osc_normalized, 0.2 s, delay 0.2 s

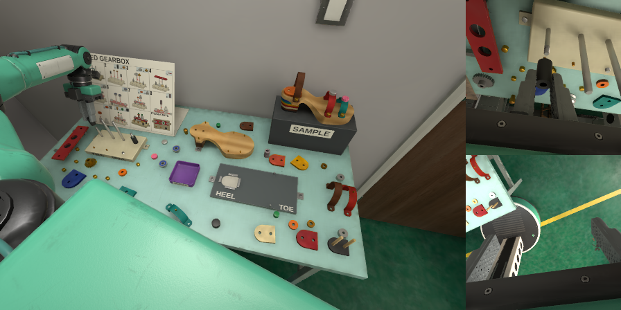R 495 -412 522, 0 0 -100, 0 -100 0, 110. L 408 786 122, -41 -11 -91, 25 -97 0, 17. Base. Head 27 52. Camera 121 35 663, 55 28 -79, 46 -89 0

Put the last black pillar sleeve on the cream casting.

[0.000, 0.000, 0.000, 0.000, 0.000, 0.000, -1.00, 0.001, 0.002, -0.046, 0.000, 0.000, 0.000, 1.00, 0.000, 0.000, 0.000, 0.000, 0.000]
